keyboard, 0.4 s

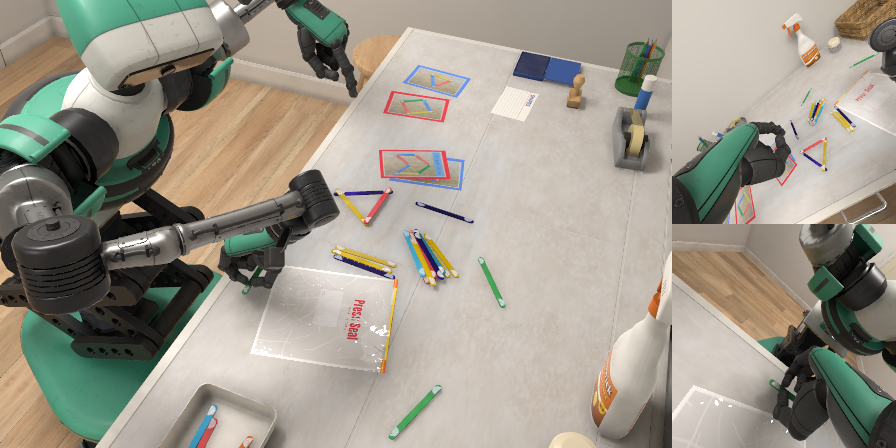R -123 793 720, 1 100 0, -95 1 32, 0, tips 18 35 106, 19 55 108, 6 44 67, -10 42 59, -21 41 54. L -15 588 999, 0 100 0, -92 0 39, 0, tips 32 -78 94, 29 -110 122, 6 -40 64, -10 -38 58, -22 -38 55. Camera 821, 1 68 74, 100 -2 0

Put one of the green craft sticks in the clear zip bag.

R> d41 r16 s9 e38
